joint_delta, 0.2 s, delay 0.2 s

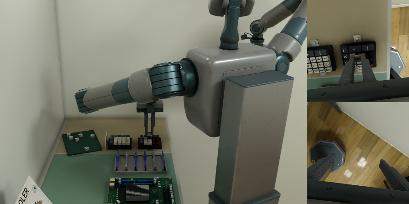R joints -7 134 -12 129 -62 50 -153, 393 -457 322, 0 0 -100, 0 -100 0, 128. L joints 63 26 -83 110 66 -93 59, 511 70 68, 0 0 -100, -37 -93 0, 18. Torso joints 825. Base. Camera -914 805 889, 82 -43 -38, -46 -89 2

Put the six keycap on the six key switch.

L497496493495493508473497 B500500500
